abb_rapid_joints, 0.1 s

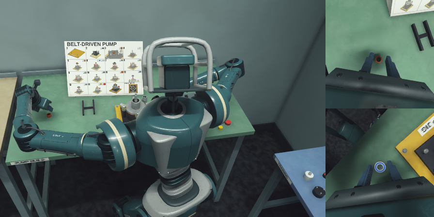R joints 92 64 -114 139 -94 66 -57, 251 -182 17, -16 20 -97, 76 65 0, 43. L joints 80 50 -85 64 -75 61 -43, 623 326 56, 33 -38 -86, -76 -65 0, 34. Torso joints 348. Base. Camera -550 465 1082, 59 -44 -68, -54 -84 7
T_ROB_R: MoveAbsJ [92.4,64.1,-114.2,139.3,-93.6,66.4,-57.5], vmax, fine, tool0;
T_ROB_R: g_MoveTo 43.3;
T_ROB_L: MoveAbsJ [79.6,50.3,-84.8,63.7,-74.7,60.9,-42.6], vmax, fine, tool0;
T_ROB_L: g_MoveTo 34.3;
Set_torso [347.9];
Set_base [0.0,0.0,0.0];

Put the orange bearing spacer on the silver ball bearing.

T_ROB_R: MoveAbsJ [92.3,63.9,-114.2,139.2,-93.6,66.5,-57.2], vmax, fine, tool0;
